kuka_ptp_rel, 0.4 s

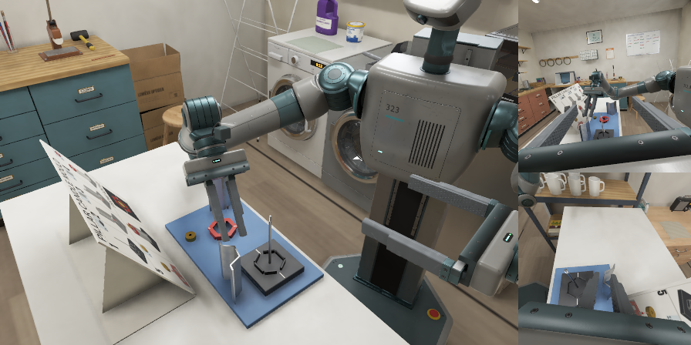R joints 56 44 -29 117 -96 91 -3, 609 -185 1016, 33 57 -75, 87 -50 0, 26. L joints 53 30 -13 106 -58 79 -28, 540 96 1188, -14 -99 -7, -99 14 5, 128. Torso joints 629. Base. Camera 1023 202 1567, -65 -50 -58, -61 80 -1

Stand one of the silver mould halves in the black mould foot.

R: PTP_REL {A1 0.13, A2 -0.03, A3 -0.03, A4 -0.04, A5 0.05, A6 0.07, A7 0.06}
L: PTP_REL {A1 0.00, A2 -0.01, A3 0.00, A4 -0.07, A5 0.01, A6 0.03, A7 -0.04}
